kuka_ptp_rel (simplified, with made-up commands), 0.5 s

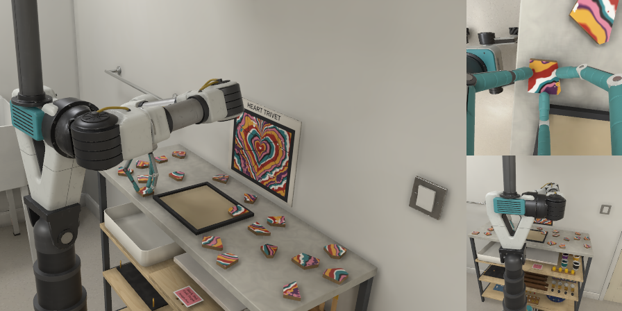R joints 96 4 -107 112 88 -72 138, 411 153 24, 0 0 -100, 86 -51 0, 35, tips 0 -25 199, 21 13 199, -20 11 198. Torso joints 389. Base. Camera -496 -1087 792, 68 63 -38, 69 -72 6

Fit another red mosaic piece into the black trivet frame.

PTP_REL {A1 2.63, A2 7.38, A3 0.92, A4 6.97, A5 1.30, A6 -1.02, A7 -15.18}
GRIP(20.6)
SET_torso({t1 1.7})
